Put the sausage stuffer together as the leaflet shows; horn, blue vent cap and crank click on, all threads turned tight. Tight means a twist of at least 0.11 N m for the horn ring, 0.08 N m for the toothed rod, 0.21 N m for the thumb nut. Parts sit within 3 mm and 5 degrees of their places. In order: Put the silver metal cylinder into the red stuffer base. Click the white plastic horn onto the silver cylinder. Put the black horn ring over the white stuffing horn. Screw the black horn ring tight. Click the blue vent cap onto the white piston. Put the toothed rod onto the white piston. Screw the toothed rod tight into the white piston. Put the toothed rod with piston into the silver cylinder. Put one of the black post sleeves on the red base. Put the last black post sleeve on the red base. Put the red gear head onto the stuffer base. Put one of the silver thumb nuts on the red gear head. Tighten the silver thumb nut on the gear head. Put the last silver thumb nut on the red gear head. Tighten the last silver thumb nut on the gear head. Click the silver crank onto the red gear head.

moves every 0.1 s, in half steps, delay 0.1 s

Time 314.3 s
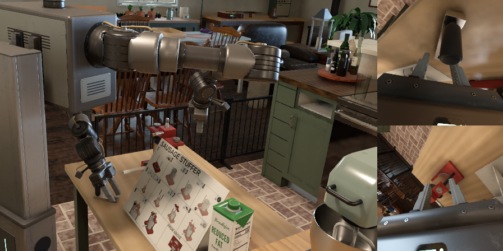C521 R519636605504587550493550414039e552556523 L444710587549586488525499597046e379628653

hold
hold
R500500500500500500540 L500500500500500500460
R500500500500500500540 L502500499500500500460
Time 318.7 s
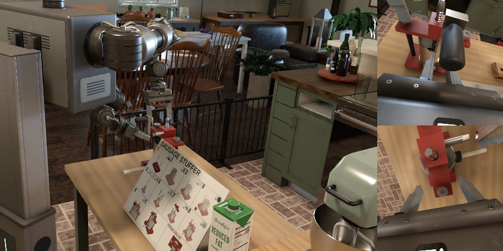C521 R478653658513597478414500448080e479556620 L468660629574551544551500414023e409596663

R502522493
R504534491
R505540490
R505544490
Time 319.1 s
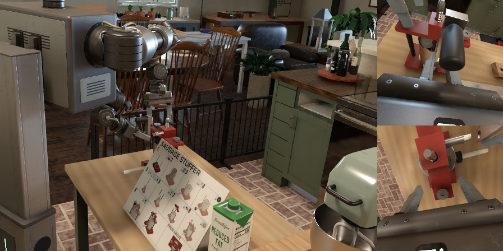C521 R479657657513597478414500448080e479560619 L468660629574551544551500414023e409596663

R507544490
R505538490
R504528493
R501516498
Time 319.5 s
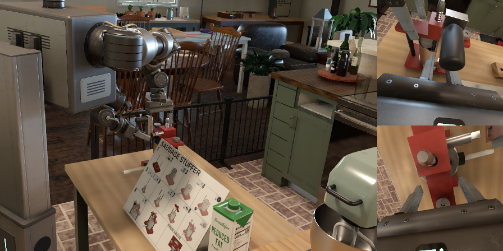C521 R480665655513597478414500448080e480566619 L468660629574551544551500414023e409596663

hold
hold
hold
R499498498500500500460
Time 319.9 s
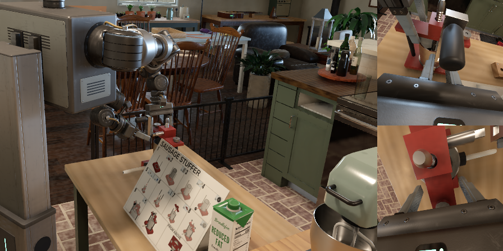C521 R480666655513597478414500448080e479567619 L468660629574551544551500414023e409596663

R499498498500500500460
R501500498500500500460
R500500500500500500460
R499500498500500500490
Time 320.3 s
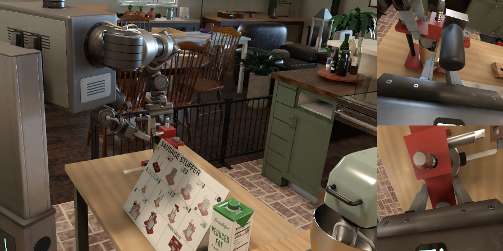C521 R480666655513597478414500448052e480566619 L468660629574551544551500414023e409596663

R499500498500500500490
R499500498500500500490
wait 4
L502498499502500499500
L505498503
L507498504
L510500507501500498500
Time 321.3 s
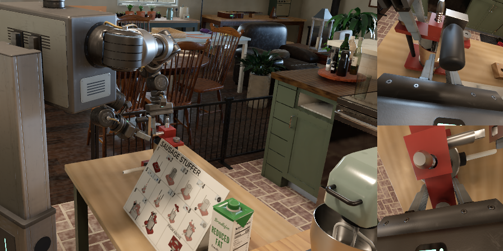C521 R480666655513597478414500448052e480566619 L468660629574551544551500414023e410595663

L510500505
L512500505502500499500
L510498505
L510498507
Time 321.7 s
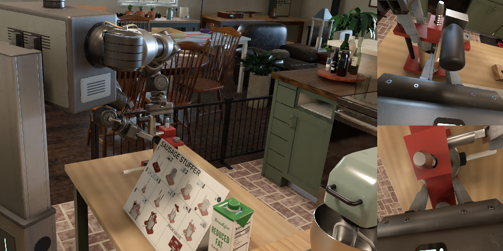C521 R480666655513597478414500448052e480566619 L471660630574550545551501414023e413592662

L510500505
L512500505
L512498505
L510498505
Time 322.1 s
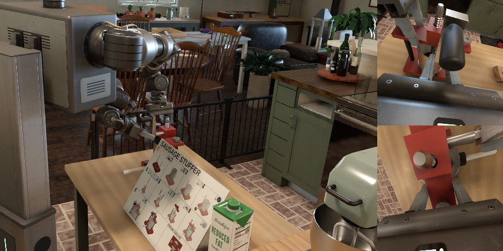C521 R480666655513597478414500448052e480566619 L473660632574550545551501414023e415589661

L507498504
hold
hold
hold
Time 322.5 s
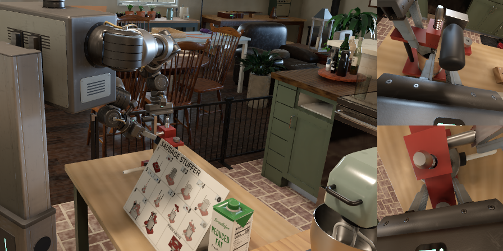C521 R480666655513597478414500448052e480566619 L474660632574550545551501414023e416588661

R497500497 L502498501
R494502495 L505498503
R492502494 L507498502
R490502493 L509498504
R487502491 L510496505
R485504490 L512496507
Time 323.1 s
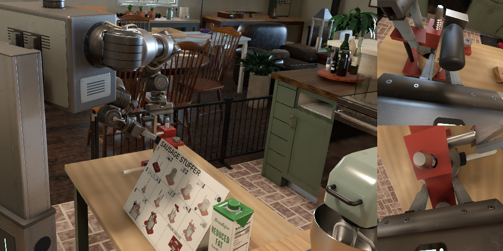C521 R480666655513597478414500448052e480566619 L474660632574550544551500414023e417587661

R482504489 L514496506
R480504489 L515494508
R480504487
hold
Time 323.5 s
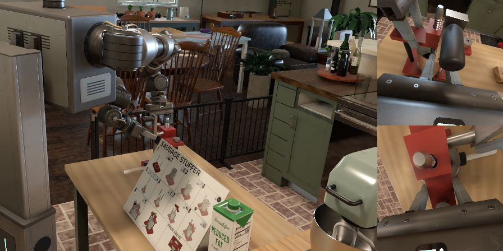C521 R480666655513597478414500448052e480566618 L474660632574551544551500414023e417587661

hold
R485504490 L512496505
R490502493 L507498504
R494502495 L502500501
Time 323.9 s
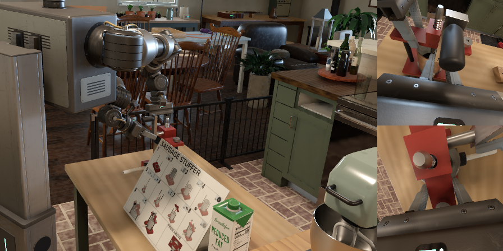C521 R480666655513597478414500448052e480566618 L474660632574551544551500414023e417587661

R498502499 L498500499
R499502498
hold
hold
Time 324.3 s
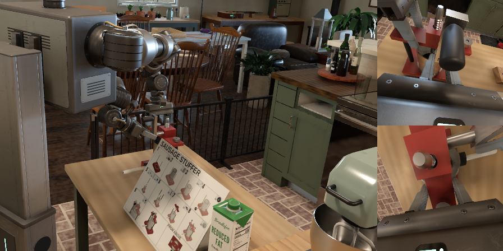C521 R480666655513597478414500448052e480566619 L474660632574550544551500414023e417587661

R499502498498500501514 L498502499502500499514
hold
hold
hold
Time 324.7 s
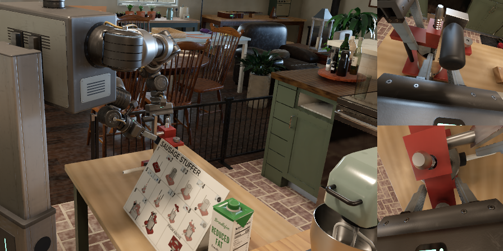C521 R480667655513597478414500448066e479567619 L474661632574550545551501414037e417587660

R499488502 L492496494
R495472506 L480488487
R493448512 L462476476
R488428516 L447464467
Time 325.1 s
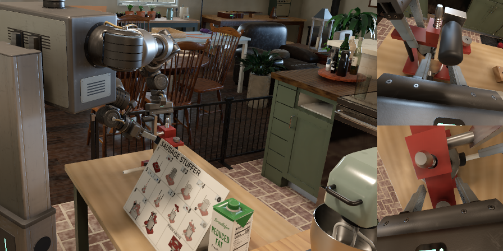C521 R480664656513597478414500448066e479564619 L471659631574550545551501414037e410594663

R489408520 L438454459
R487396518 L438450458
R489392518 L447454461
R489400513e484424501 L463464471
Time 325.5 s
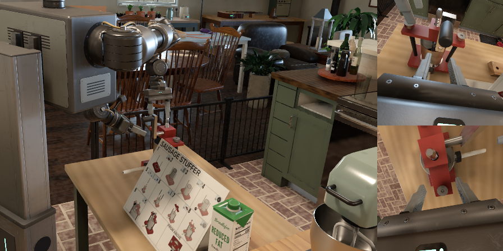C521 R478646660513597478414500448066e478551620 L460651624574550545551501414037e392613663

R493418512e481432499 L480476481
R496440509
R498464507
hold
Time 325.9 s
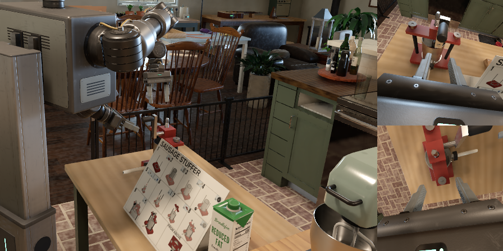C521 R476631662513597478414500448066e475541620 L456647620574550545551501414037e389616662

R500496500 L500500500
hold
hold
hold
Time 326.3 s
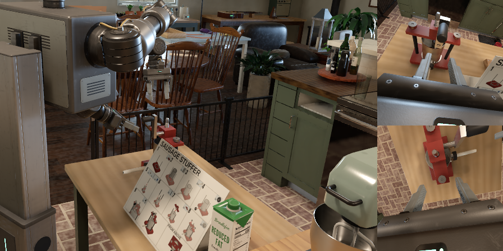C521 R476630662513597478414500448066e475541620 L456647620574550545551501414037e389616662

hold
hold
hold
hold
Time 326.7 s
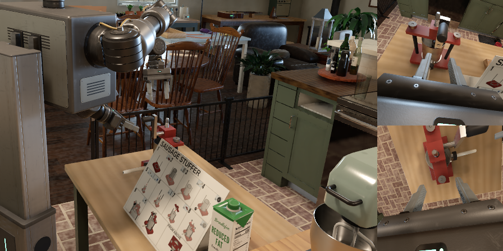C521 R476630662513597478414500448066e475541620 L456647620574550545551501414037e389616662

hold
hold
hold
hold
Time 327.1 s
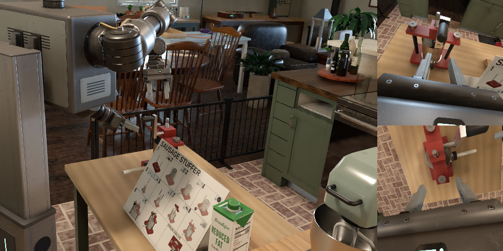C521 R476630662513597478414500448066e475541620 L456647620574550545551501414037e389616662

done
